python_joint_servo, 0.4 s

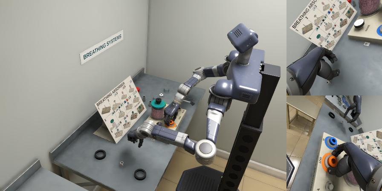R joints 25 57 -99 103 46 -54 13, 367 76 890, 3 0 -100, 34 94 1, 46, tips 15 16 124, 24 77 125, 7 77 125, -10 41 64, -22 39 59. L joints 88 69 -92 89 90 -56 -36, 461 398 928, 0 0 -100, -86 50 0, 29, tips 15 -25 124, 23 -69 125, 6 -69 125, -10 -40 66, -21 -39 60. Torso joints 627. Base. Camera 23 1275 1928, 35 -75 -56, -90 -44 3
right.servo_j([0.440, 0.989, -1.720, 1.796, 0.811, -0.934, 0.221])
right.gripper.move(0.046)
right.move_thumb(0.015, 0.016, 0.124)
right.move_index(0.024, 0.077, 0.125)
right.move_middle(0.007, 0.077, 0.125)
right.move_ring(-0.010, 0.041, 0.064)
right.move_little(-0.022, 0.039, 0.059)
left.servo_j([1.540, 1.213, -1.610, 1.548, 1.568, -0.973, -0.624])
left.gripper.move(0.029)
left.move_thumb(0.015, -0.025, 0.124)
left.move_index(0.023, -0.069, 0.125)
left.move_middle(0.006, -0.069, 0.125)
left.move_ring(-0.010, -0.040, 0.066)
left.move_little(-0.021, -0.039, 0.060)
torso.move(0.627)
base.move(0.000, 0.000, 0.000)

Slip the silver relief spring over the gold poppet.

right.servo_j([0.433, 1.017, -1.682, 1.829, 0.836, -0.980, 0.241])
right.gripper.move(0.041)
right.move_thumb(0.015, 0.021, 0.124)
right.move_index(0.024, 0.073, 0.125)
right.move_middle(0.007, 0.073, 0.125)
right.move_ring(-0.010, 0.040, 0.066)
left.servo_j([1.517, 1.189, -1.586, 1.451, 1.604, -0.985, -0.717])
left.move_ring(-0.010, -0.041, 0.066)
